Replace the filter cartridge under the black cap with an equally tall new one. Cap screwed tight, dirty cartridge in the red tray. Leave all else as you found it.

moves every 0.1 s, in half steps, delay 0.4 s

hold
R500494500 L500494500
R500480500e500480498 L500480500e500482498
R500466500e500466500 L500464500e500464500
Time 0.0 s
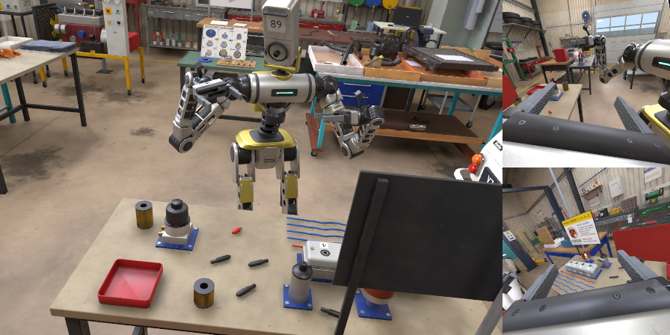C529 R488603543558507419419513443110e440668600 L573622574401507492494529595110e628675624

R500458500e500458502 L500458500e500458502
R500462500e503462503 L500464500e499460504
R500476500e505474503 L500476500e499472504
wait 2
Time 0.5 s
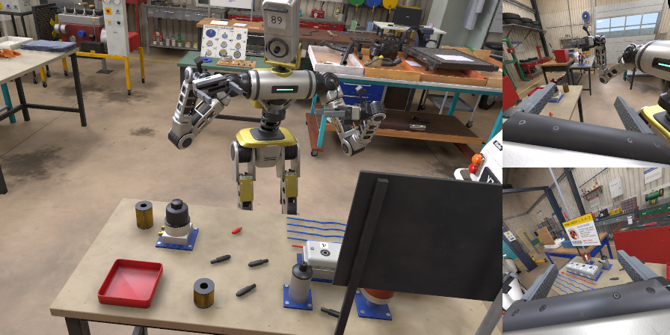C529 R488597543558507419419513443110e440664600 L573617574401507492494529595110e628671623

R500498500
L500498500
hold
B500500498
B501500490
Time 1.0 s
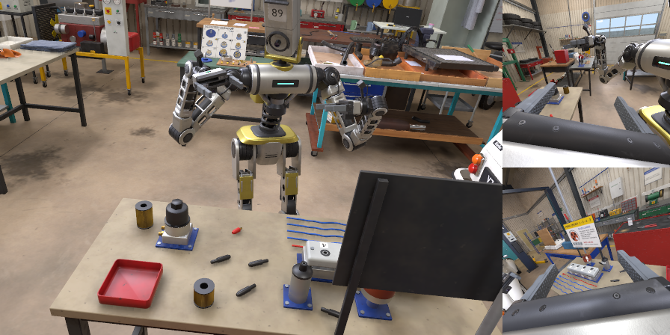C529 R488593543558507419419513443110e441658601 L573613574401507492494529595110e628665624

B501500477
B502500463
R498500500 L498500500 B502500451
R498500500 B503500441
L498500499 B504500434
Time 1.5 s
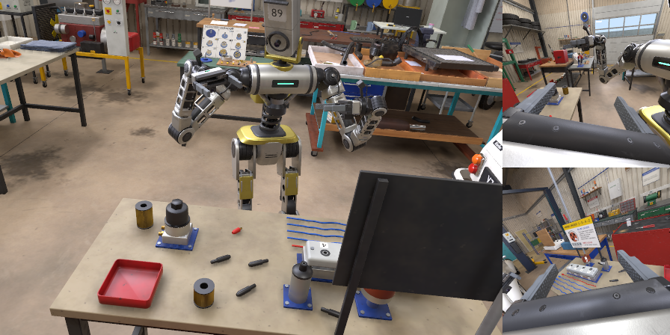C529 R486593544556507418418513445110e440658601 L572612573400507494496529596110e628665623

R498500500 B504500429
B504499426
B504499426
B503500429
B503500435
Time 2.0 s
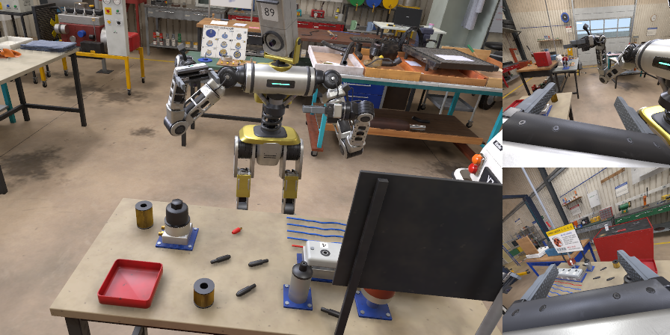C529 R460593558535507407407513466110e429658625 L551612566402507517519529594110e617665600

B503500444
B503500454
L502500500 B502500466
R502500500 B501500479
R501500498 B501500491
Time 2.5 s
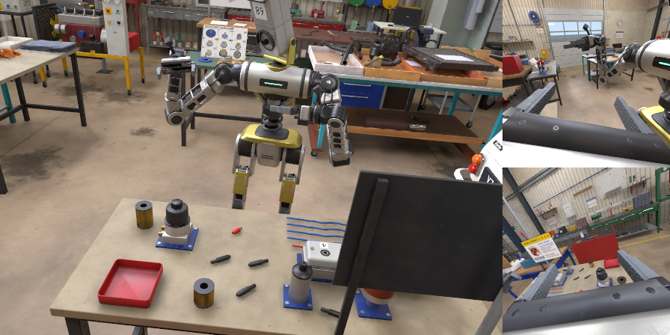C529 R438593579510507401401513491110e425658652 L527612564409507542542529586110e600665580

L502500500 B507500494
R501500498 B518500489
B531499481
B542499473
R498502499 B551499467
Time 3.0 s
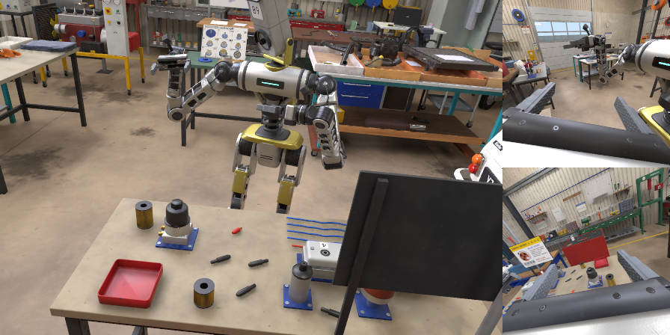C529 R432592585503507400401513498110e425658659 L521612563413507549548529582110e594665574

B558498462
B562497459
B564497458
R498500500 L498500500 B564498458
B561498460
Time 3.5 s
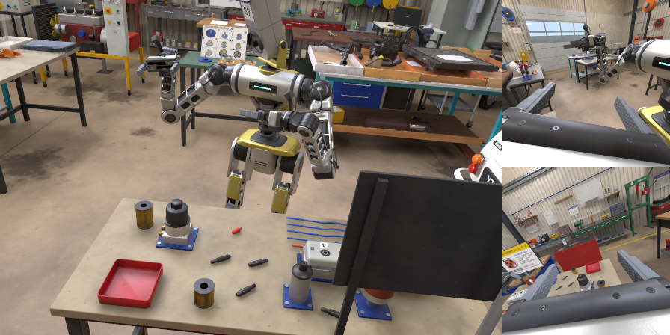C529 R417592575492507401401513509110e418658649 L503612543418507557557529577110e577665546

B556498463
B549498468
B540499474
B529500481
B517500489
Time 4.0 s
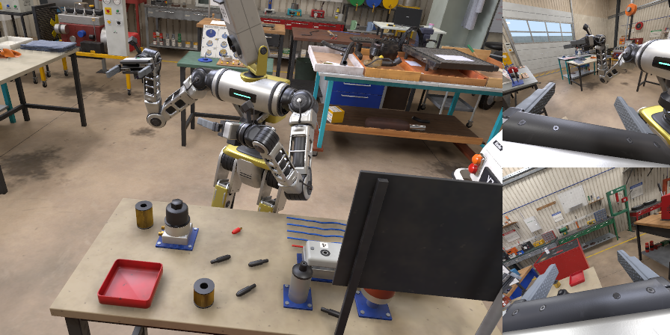C529 R395593563478507403403513522110e408658638 L476612520427507568567529568110e553665516

R502498501
L503498503
hold
hold
hold
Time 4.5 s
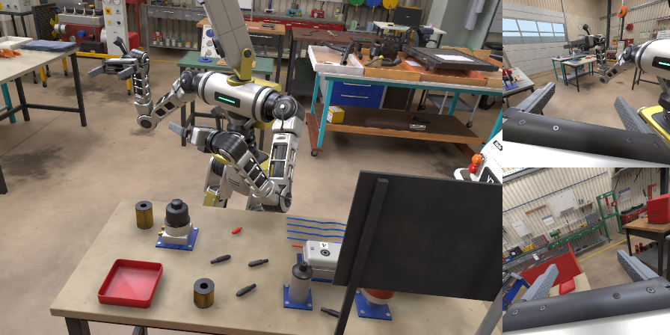C529 R383593559471507405405513530110e400658631 L460612510433507574572529563110e533665497

hold
hold
R505506488500496490500 L500510494501494487500
R510512475500490475500 L501524487502488473500
R521520453499480455500 L505542478501480452500
R535530434501472436500 L511554468501472436500
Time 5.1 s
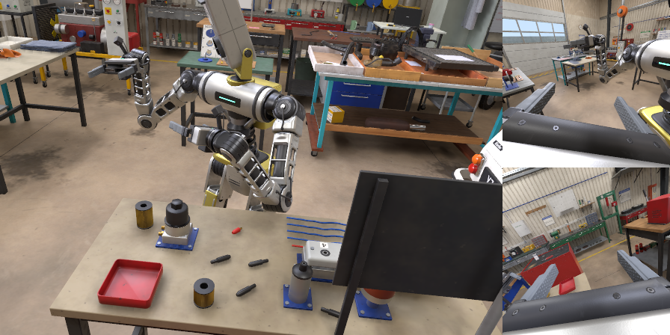C529 R383593559471507405405513530110e400658632 L460612510433507574572529563110e534665497

R552540417507466422500 L520558456504462431500
R566544409512464415500 L529558450504454433500
R581548412521464417500e488500443 L539554443503450435500e553460474
R591550418531466424500e490500436 L547550439502444440500
R595554425539468433500e492494434 L556544435503438446500
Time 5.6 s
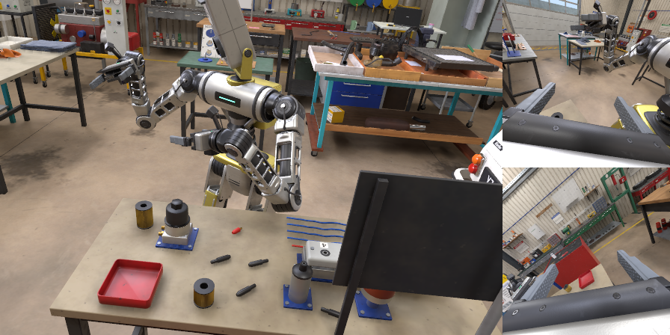C529 R389598547492515401414549514110e397657627 L462622505429534561565500576110e545657489

R595558433545470441500e496494433 L564540433502436450500
R594564440552474450500e497492429 L569536429499432455500e572444492
R593570444560480458500e502490423 L573534428496428460500e578440497
R590576449567486469500e505484419 L579534429496426466500
R582582449573492478500e507478412 L581534428495424472500
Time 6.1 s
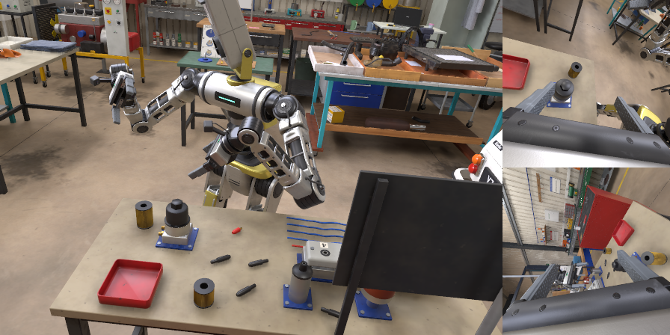C529 R410610526534527410459591512110e395656614 L472635490435570530517475595110e557648485

R573586447582502488500e511466403 L581536426490422478500
R568586448587512501500e519456392 L579538427487424481500
R557580449587530518500e529442386 L571538431486428485500
R551572446584544533500e528414388 L563538437487434491500
R541560449573560546500e529388394 L547528455490452494500
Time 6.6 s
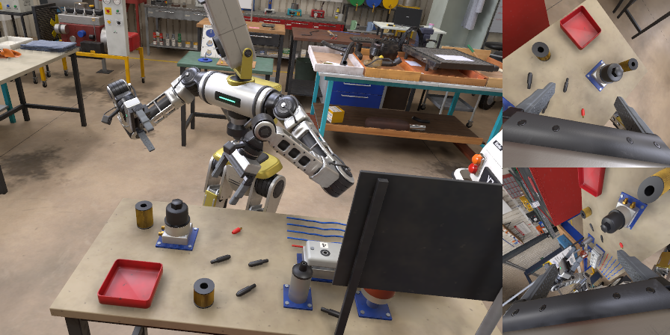C529 R436633509562557446489575566110e396651587 L495645468460590486439485578110e578634486

R530554453559570555500e546390402 L528518472493470496500
R520558464542566553500e563428421 L514508488
R512562472526554545500 L503502497
R505554486513530526500 L500498500498500500500
R501538496502510510500
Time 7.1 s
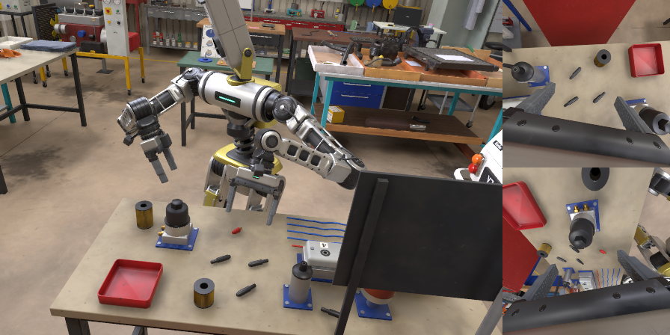C529 R450652495529595487516508598110e405627558 L511654453485590460406499533110e584632490

R498522500500502502500 L498500500500500500500
hold
hold
hold
hold
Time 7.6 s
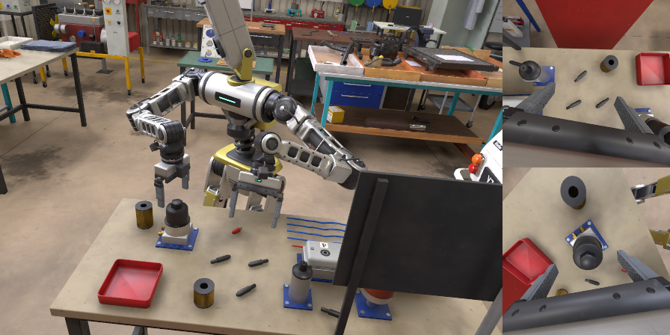C529 R452666490500600500546500589110e415625550 L512655452487590457404500529110e585632490

R504510499500502500488
R508522498
R510538498500502500500
R509550496500502500490
R507556496500502500500
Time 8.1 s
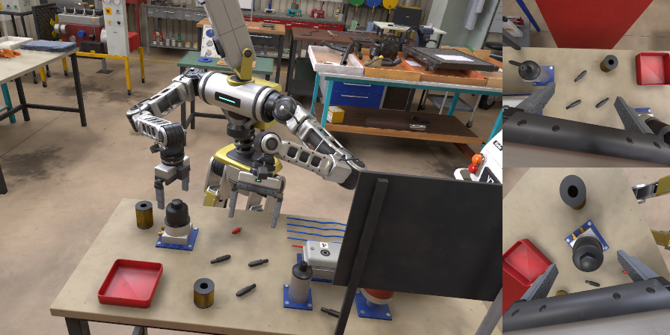C529 R452666490500600500546500589109e415625550 L512655452487590458404500529110e585632490

R506556499498502500500
R504544499498502500500
R500528500
R500512500
hold
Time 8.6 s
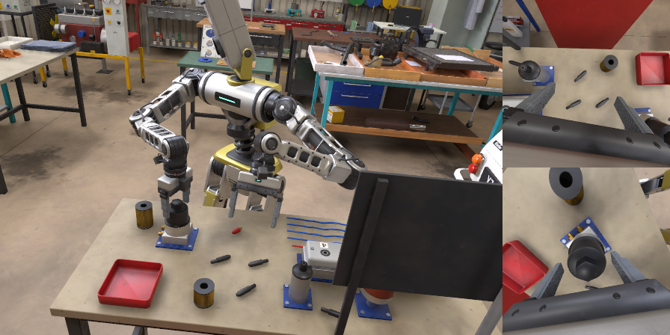C529 R454677489500600501548500588088e417630550 L512655452487590458404500529110e585632490

R500500500
R500500500500500500460
R500500500500500500460
R500500500500500500460
R500500500500500500490
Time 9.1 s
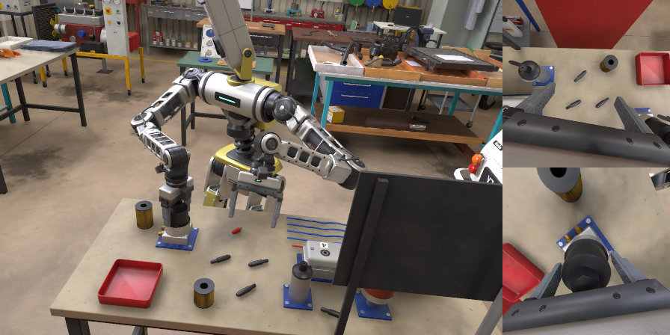C529 R455684489500600500549500587088e418633551 L512655452487590458404500529110e585632490

R500500500500500500490
R500500500500500500490
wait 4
R500500500500452500500
R500500500502402500500
R500498500502380500500
R500498500502378500500
R500498500502380500500 L500500500
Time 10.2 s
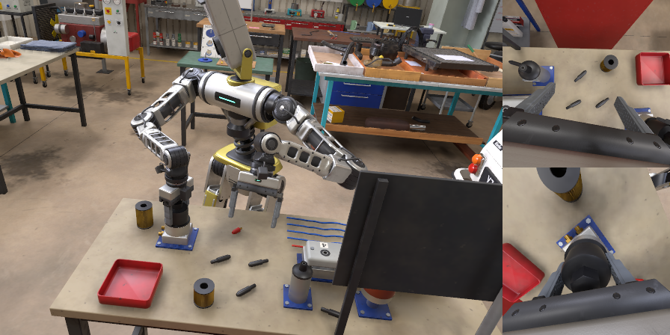C529 R455684489500600500549501587069e418633551 L512655452487590458404500529110e585632490

R500498500502382500500
R500498500502382500500
R500498500502380501500
R500498498500380502500
R500498498500380502500
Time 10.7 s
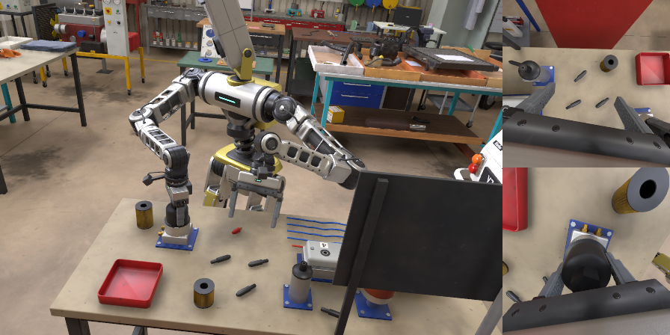C529 R455684489500600499441501581069e416628550 L512655452487590458404500529110e585632490

R500498498500382502500
R500498498500382502500
R500498498500380502500
R501498498500380502500
R501500498500380502500
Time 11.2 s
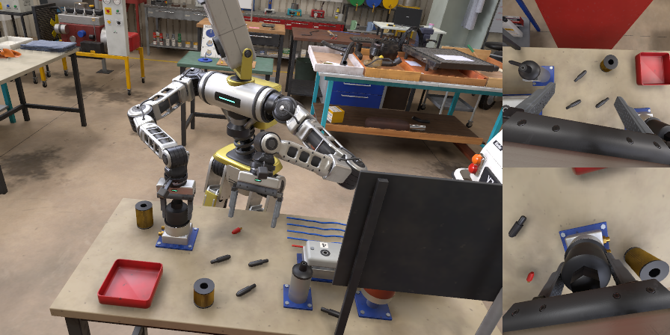C529 R455683489501600500400501493069e415625550 L512655452487590458404500529110e585632490

R501500498499380502500
R502500500498380500500
R502500500498382500500
R502500500498382500500
R502500500498380500500
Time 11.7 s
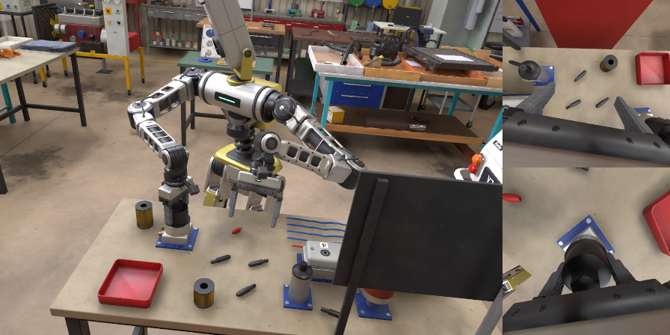C529 R455683489501600500463500407069e415622549 L512655452487590458404500529110e585632490

R502500500498380500500
R502500500498380500500
R502500500500380500500
R502500500500388500500
R500500500500430500500
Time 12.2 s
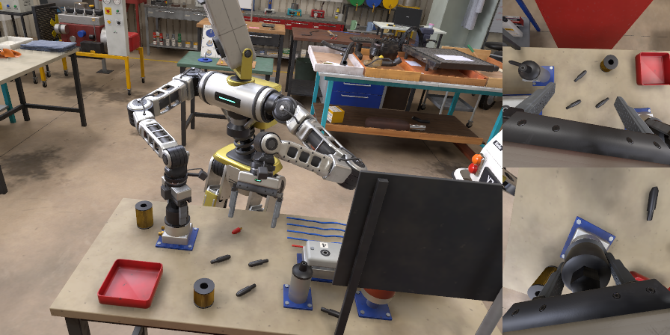C529 R455683489500600501575500434069e415619549 L512655452487590458404500529110e585632490

hold
hold
hold
R500500500500500500514
R500500500500500500512
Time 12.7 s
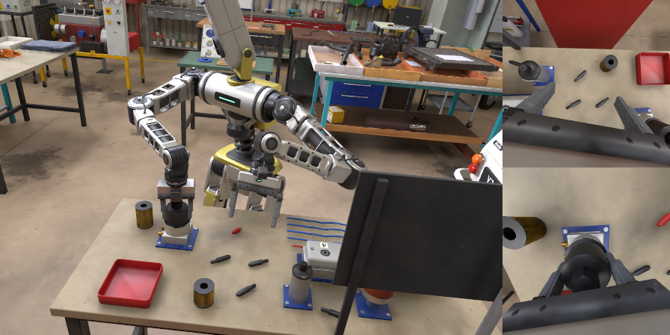C529 R455683489500600500599500515069e415618549 L512655452487590458404500529110e585632490

hold
hold
R500500500500526500507
R500500500500574500500e500512502
R500500500500608500500
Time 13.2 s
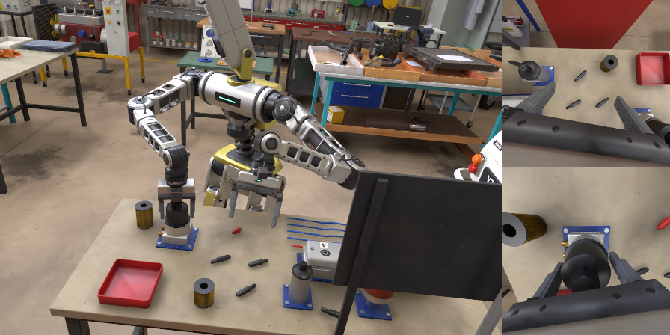C529 R455683489500600500599500515081e415618549 L512655452487590458404500529110e585632490

R500500500498618500500
R500500500498618500500
R500500500500620500500
R498500500500620498500
R500500500500618500500
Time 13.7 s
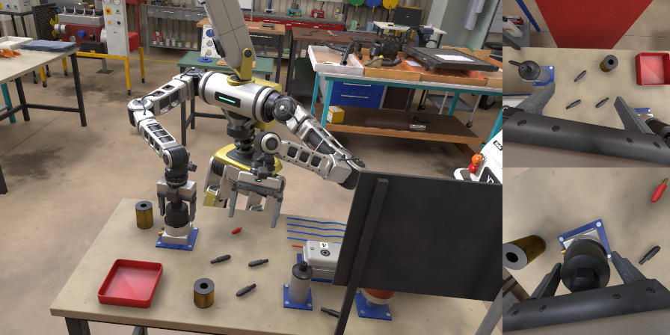C529 R455683489500600500595500469088e415620549 L512655452487590458404500529110e585632490

R500500500500618500500
R502500500500620500500
R500500500500620500500
R500500500498618500500
R500500500498618500500
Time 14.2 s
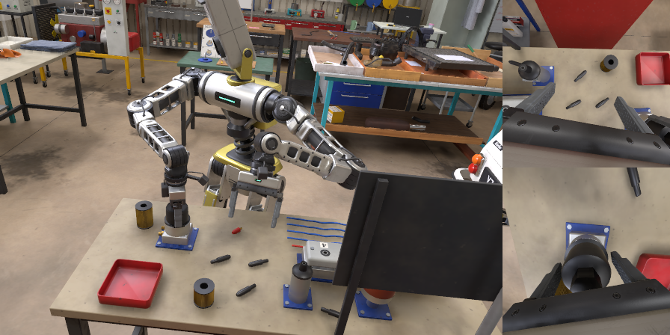C529 R455683489500600500513500401088e415621549 L512655452487590458404500529110e585632490

R500500500500620500500
R500500500500620500500e504516501
R500500500500618500500
R500500500500618500500
R500500500500620500500
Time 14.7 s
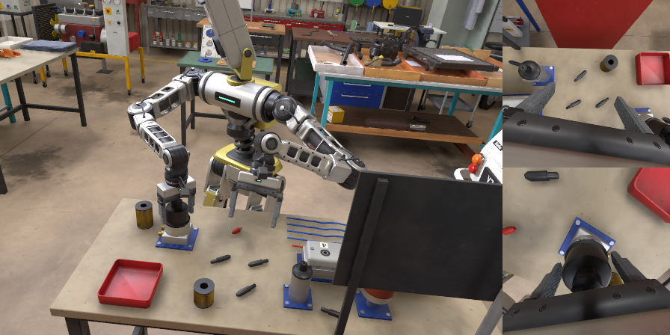C529 R455683489500600500417500445088e415623550 L512655452487590458404500529110e585632490

R500500500500620500500
R500500500500618500500
R500500500500618500500
R500500500500618500500
R500500500500592500460
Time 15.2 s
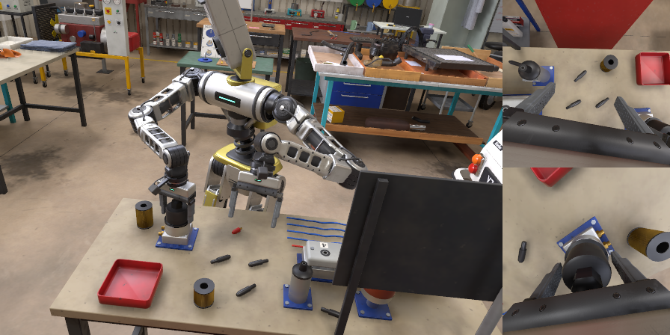C529 R455683489500600500420500561088e416627550 L512655452487590458404500529110e585632490

R500500500500546500460
R500500500500512500460
R500500500500500500490
R502500500500472500490
R502500500500424500490
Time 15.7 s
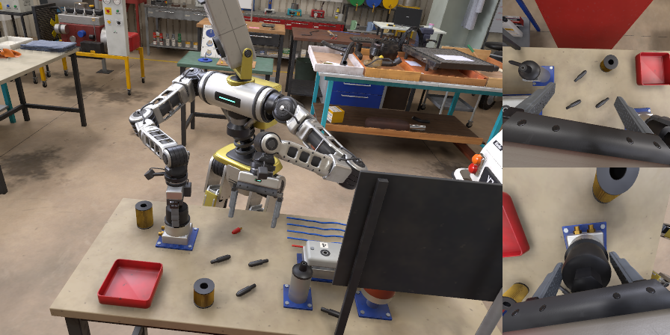C529 R455683489500600500504500600068e417630551 L512655452487590458404500529110e585632490

R500500500500392500500
R500500500500382500500
R500500500500382500500
R500500500500382500500
R500500500500380500500
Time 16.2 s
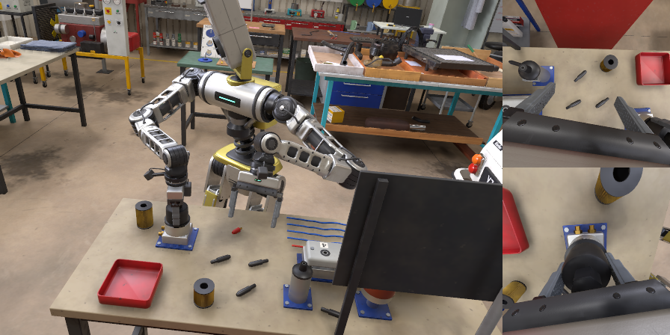C529 R455683489500600500480500598068e417629550 L512655452487590458404500529110e585632490

R500500500500380500500
R500500500500382500500
R500500500500382500500e500500500
R500500500500380500500
R500500500500380500500
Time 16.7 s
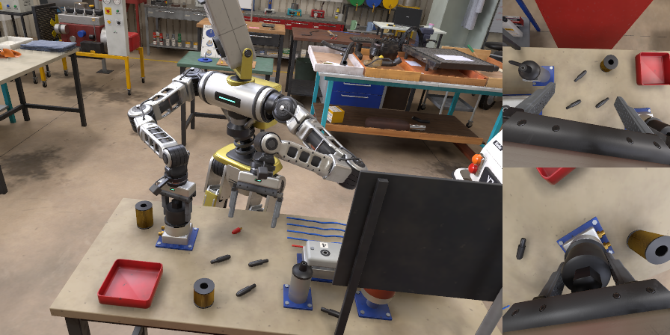C529 R455683489500600500403500526068e416625550 L512655452487590458404500529110e585632490

R500500500500382500500
R500500500500382500500
R500500500500380500500
R500500500500380500500
R500500500500380500500
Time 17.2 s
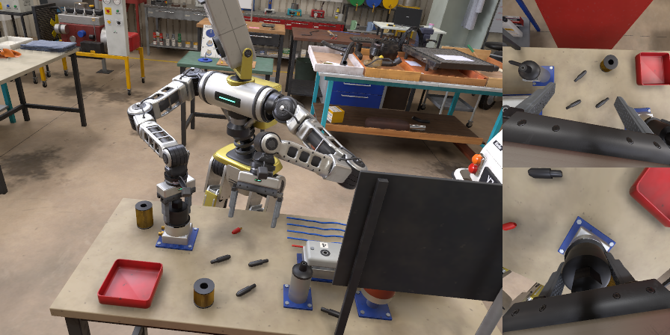C529 R455683489500600500435500424068e415623550 L512655452487590458404500529110e585632490

R500500500500382500500
R500500500500382500500
R500500500500380500500
R500500500500380500500
R500500500500382500500
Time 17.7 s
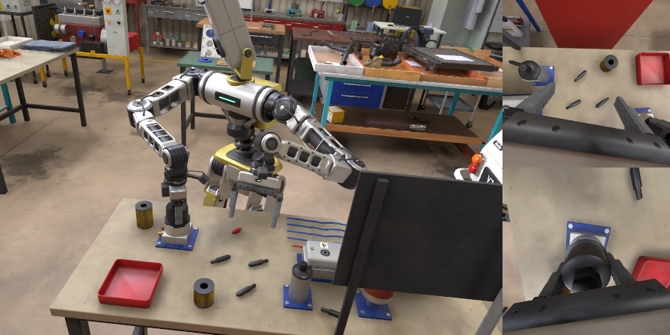C529 R455682489500600500540500408068e415621549 L512655452487590458404500529110e585632490

R500500500500408500500
R500500500500454500500
hold
hold
R500500500500500500514
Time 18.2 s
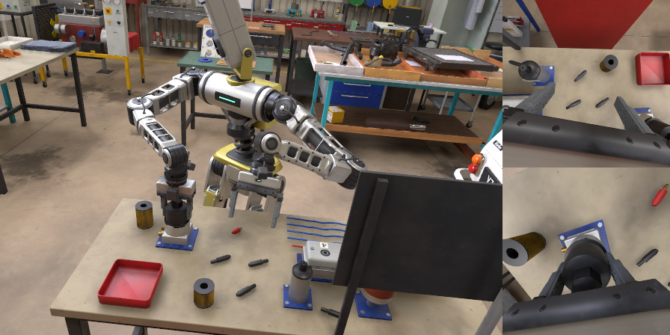C529 R455682489500600500600500495068e415619549 L512655452487590458404500529110e585632490

R500500500500500500513
hold
hold
R500500498500508500506
R500500498500550500500
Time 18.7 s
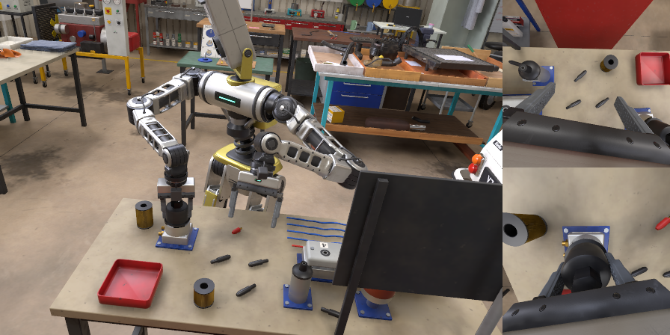C529 R455682489500600500599500516082e415618549 L512655452487590458404500529110e585632490

R502500500500594500500
R500500500500616500500
R500500500500620500500
R500500500500620500500
R500500500500618500500e500512502
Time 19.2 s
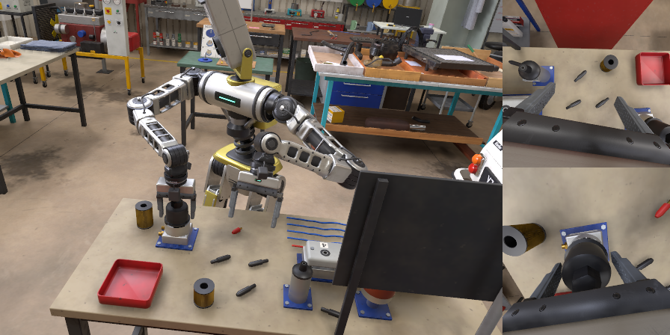C529 R455682489500600500599500490088e415619549 L512655452487590458404500529110e585632490

R500502500500618500500
R500502500500618500500
R500500500500620500500
R500500502500620500500
R499500502500618500500
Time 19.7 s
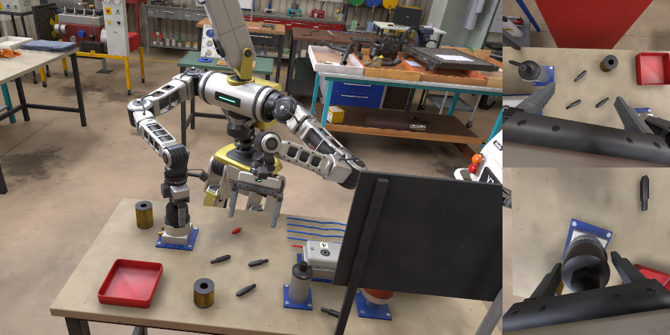C529 R455682489500600500535500406088e415620549 L512655452487590458404500529110e585632490

R500500500500618500500
R500500500500620500500
R500500500500620500500
R500500500500618500500
R500500500500618500500e504518501
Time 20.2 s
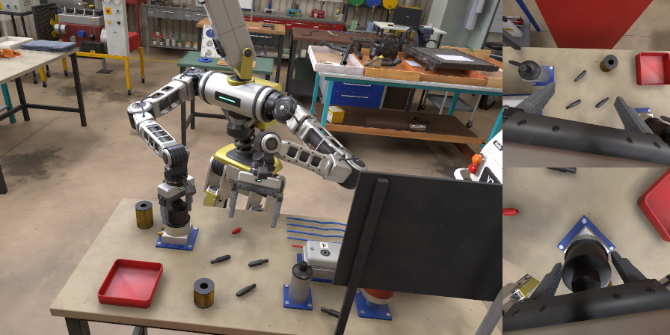C529 R455682489500600500431500428088e415622549 L512655452487590458404500529110e585632490

R500500500500618500500
R500500500500620502500
R500500500500620502500
R502500500500618500500
R500500500500618500500
